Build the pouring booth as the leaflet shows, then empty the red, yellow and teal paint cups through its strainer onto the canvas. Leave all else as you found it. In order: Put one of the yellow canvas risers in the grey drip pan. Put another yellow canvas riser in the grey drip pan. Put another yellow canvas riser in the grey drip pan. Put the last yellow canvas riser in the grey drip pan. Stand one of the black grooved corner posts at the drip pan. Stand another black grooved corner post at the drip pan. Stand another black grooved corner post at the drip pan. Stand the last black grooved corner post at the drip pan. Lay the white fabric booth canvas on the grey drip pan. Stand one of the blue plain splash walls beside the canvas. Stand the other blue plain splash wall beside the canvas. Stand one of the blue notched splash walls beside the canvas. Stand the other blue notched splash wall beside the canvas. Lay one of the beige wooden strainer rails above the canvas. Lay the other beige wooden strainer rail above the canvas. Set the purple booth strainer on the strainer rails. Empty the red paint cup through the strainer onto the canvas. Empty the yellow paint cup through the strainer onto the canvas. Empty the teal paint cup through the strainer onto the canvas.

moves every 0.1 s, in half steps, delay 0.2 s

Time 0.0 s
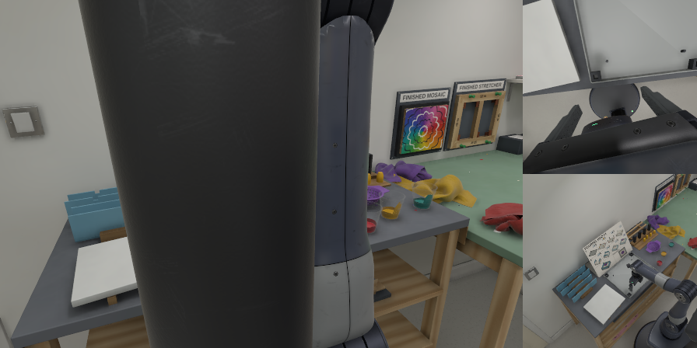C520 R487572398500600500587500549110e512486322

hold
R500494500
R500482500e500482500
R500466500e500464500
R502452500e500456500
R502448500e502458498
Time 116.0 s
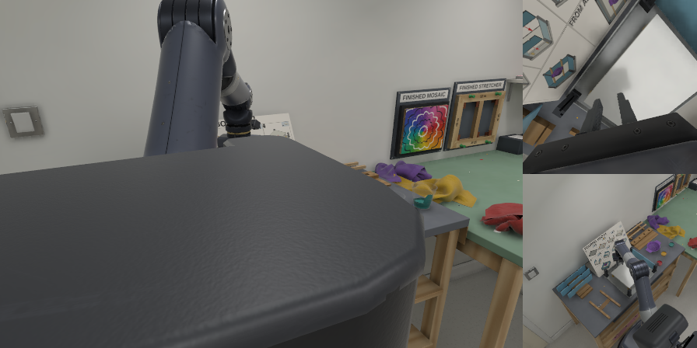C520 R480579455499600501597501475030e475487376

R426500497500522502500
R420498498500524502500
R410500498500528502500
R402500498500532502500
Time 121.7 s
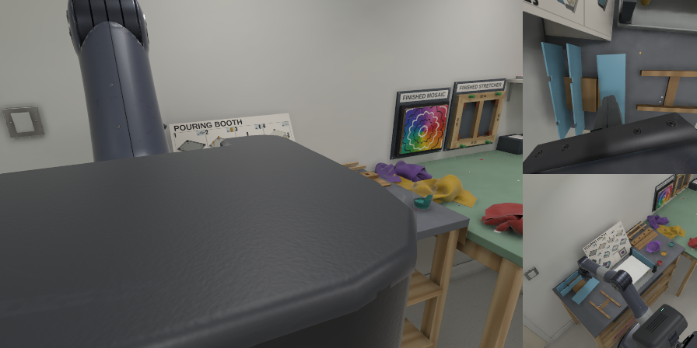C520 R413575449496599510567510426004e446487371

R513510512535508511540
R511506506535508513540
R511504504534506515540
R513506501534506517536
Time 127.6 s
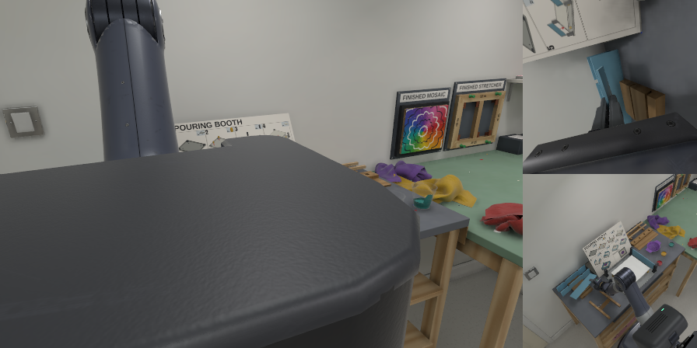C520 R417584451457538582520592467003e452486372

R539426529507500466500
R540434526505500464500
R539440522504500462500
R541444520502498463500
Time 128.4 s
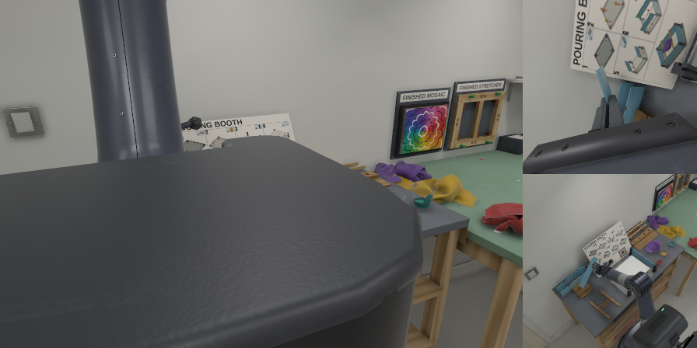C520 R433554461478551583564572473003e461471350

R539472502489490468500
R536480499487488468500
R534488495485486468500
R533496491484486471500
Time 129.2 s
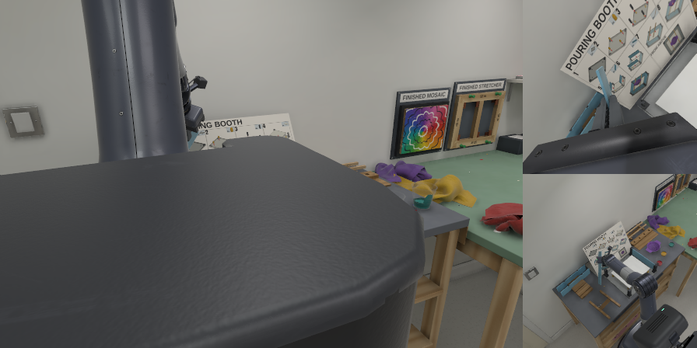C520 R447547460493574567594528479003e465469344

R521524483476482481500
R519528482474480481500
R516530480474478485500
R516530478473478487500
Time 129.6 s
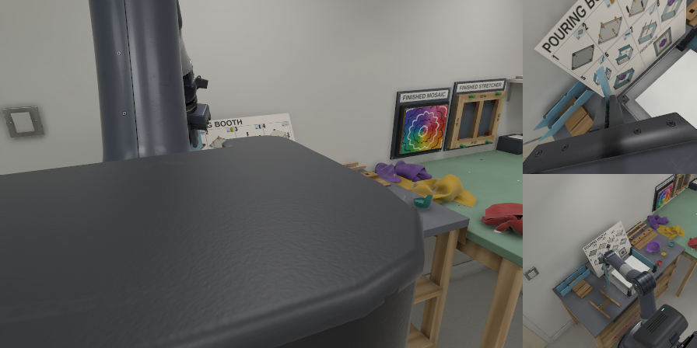C520 R452552457497585552599509489003e465470348

R517530476471478488500
R515528476473478489500
R513524475474476491500
R513522473472476494500
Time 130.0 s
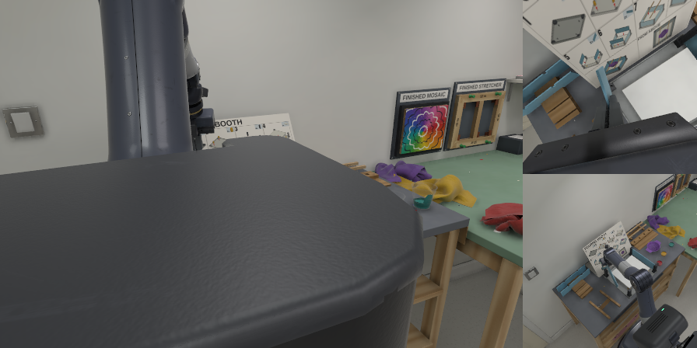C520 R456559452499595533600499506003e465473354

R513520473473476496500
R511520473473476497500
R507522476477478499500
R505524483484484499500
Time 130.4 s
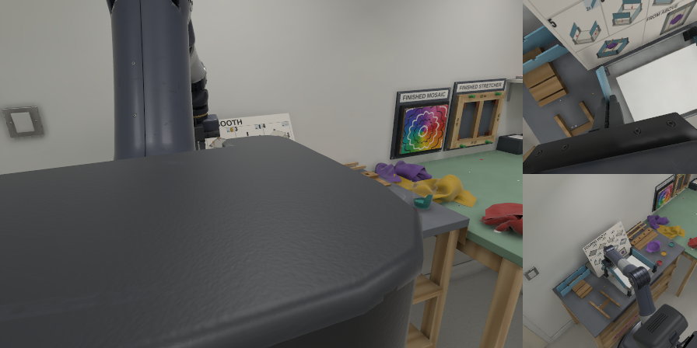C520 R458564447499599513597498525003e465475360

R504516491492492500500
R503504495
hold
hold
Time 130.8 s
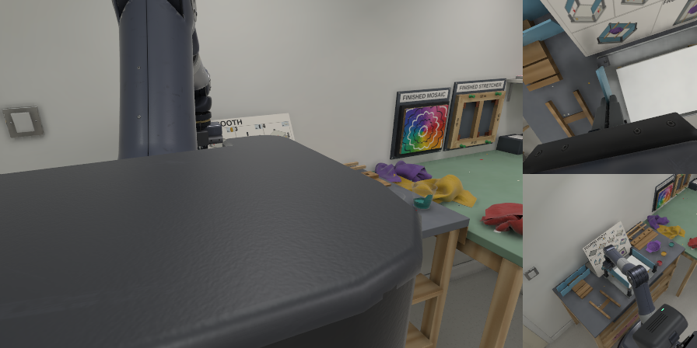C520 R459568444499600502594500534003e466478364

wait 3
R500502500
R500510500
R500526498
R502536498
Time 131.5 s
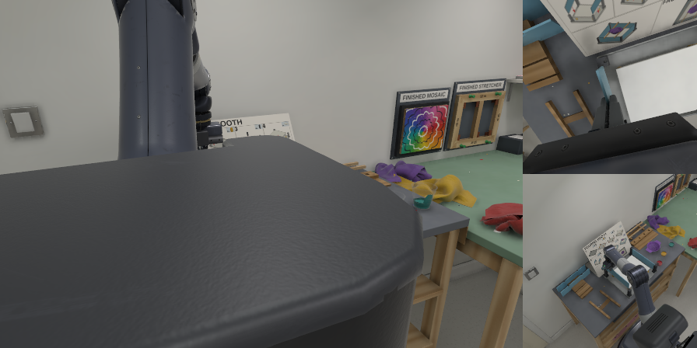C520 R459568444499600503594500534003e466478364

R502526500
hold
hold
hold
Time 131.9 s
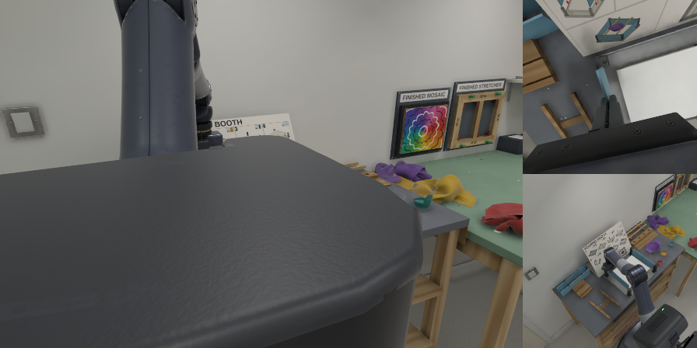C520 R459575444499600503594500534003e466479366

R500520498
R500542498
R502558498
R502558498
R502548498
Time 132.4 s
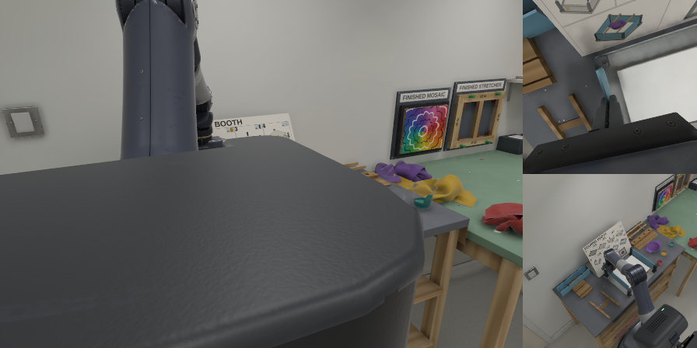C520 R459579444499600503594500534003e465481368

R500534500
R500518498
hold
hold
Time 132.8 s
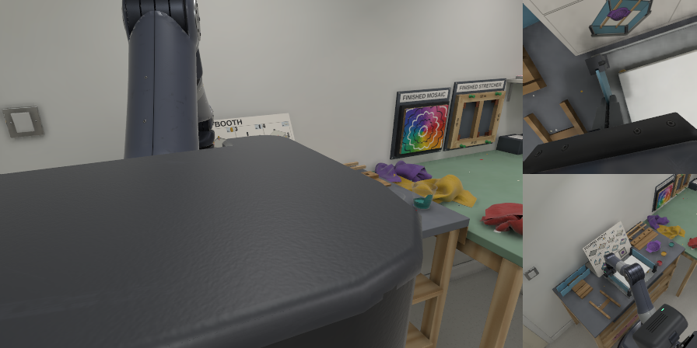C520 R459590444499600503594500534003e465484372

R502502498500500502521
hold
R502500498500500500500
R500498498
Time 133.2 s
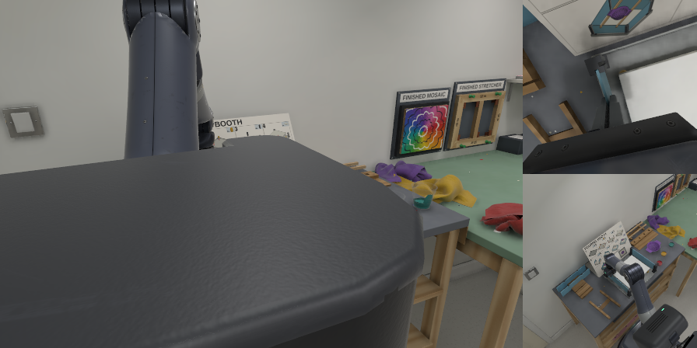C520 R459591444499600503594500534007e465484373

hold
hold
R502484500
R502460500
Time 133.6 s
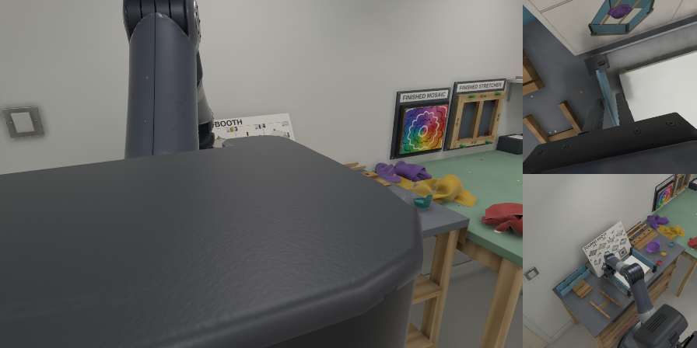C520 R459591444499600502594500534024e465484373

R490442502500506500506
R475436505500516502500
R459450511500526502500
R448476515500534502500
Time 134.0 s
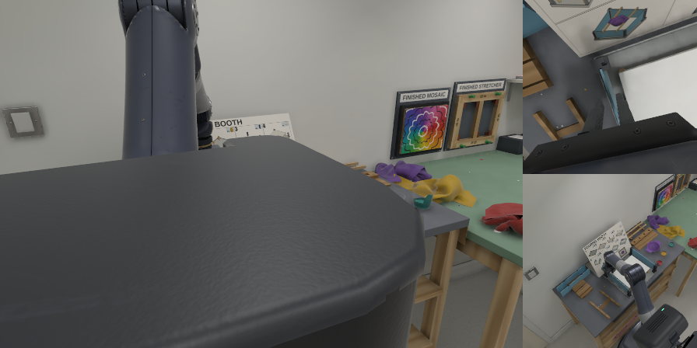C520 R457582445499600503595500531029e465482370

R442496518498536502500
R442502518498536502500
R444502518500538502500
R442500518500538502500
